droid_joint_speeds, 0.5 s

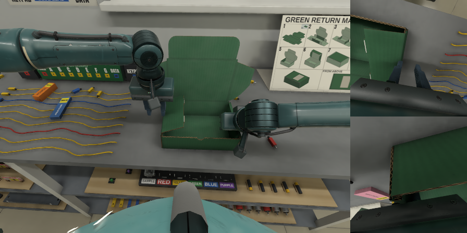R joints 93 46 -112 121 -138 67 -90, 487 -163 26, 59 1 -81, -2 100 0, 9. L joints 99 29 -100 101 89 -81 73, 471 86 92, 14 1 -99, 0 100 1, 33. Torso joints 252. Base. Head 3 46. Camera 109 5 442, 70 4 -71, 6 -100 0

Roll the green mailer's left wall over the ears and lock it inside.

[0.00, 0.00, 0.00, 0.00, -0.01, 0.00, 0.00, 1.00, 0.04, -0.07, -0.14, 0.34, -0.68, 0.12, 0.56, 0.29, 0.002, 0.000, 0.000, 0.000, 0.00, 0.00]
